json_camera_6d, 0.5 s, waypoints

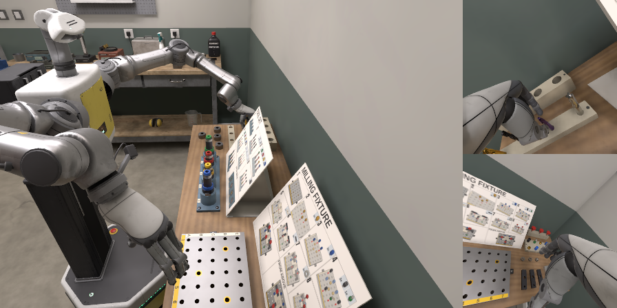R -145 192 511, -1 84 55, 86 28 -42, 104, tips 9 -10 133, 25 112 135, 7 113 135, -11 113 131. L 97 -131 1413, 5 83 55, -99 11 -7, 11, tips 15 -32 134, 17 -70 135, 7 -47 80, -11 -44 72. Base. Camera 735, 0 -84 -55
{"right": {"position": [-0.145, 0.192, 0.511], "rotation": [0.510, -0.469, 0.721, 0.860, 0.284, -0.424], "gripper": 0.104, "thumb": [0.009, -0.010, 0.133], "index": [0.025, 0.112, 0.135], "middle": [0.007, 0.113, 0.135], "ring": [-0.011, 0.113, 0.131]}, "left": {"position": [0.097, -0.131, 1.413], "rotation": [0.115, 0.546, -0.830, -0.992, 0.109, -0.066], "gripper": 0.011, "thumb": [0.015, -0.032, 0.134], "index": [0.017, -0.070, 0.135], "middle": [0.007, -0.047, 0.080], "ring": [-0.011, -0.044, 0.072]}, "base": [0.000, 0.000, 0.000]}

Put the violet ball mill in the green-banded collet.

{"right": {"position": [-0.145, 0.192, 0.511], "rotation": [0.510, -0.469, 0.721, 0.860, 0.284, -0.424], "gripper": 0.104, "thumb": [0.009, -0.010, 0.133], "index": [0.025, 0.112, 0.135], "middle": [0.007, 0.113, 0.135], "ring": [-0.011, 0.113, 0.131]}, "left": {"position": [0.097, -0.129, 1.415], "rotation": [0.105, 0.546, -0.831, -0.993, 0.107, -0.056], "gripper": 0.002, "thumb": [0.016, -0.036, 0.134], "index": [0.017, -0.063, 0.135], "middle": [0.006, -0.047, 0.080], "ring": [-0.011, -0.044, 0.072]}, "base": [0.001, 0.001, 0.000]}
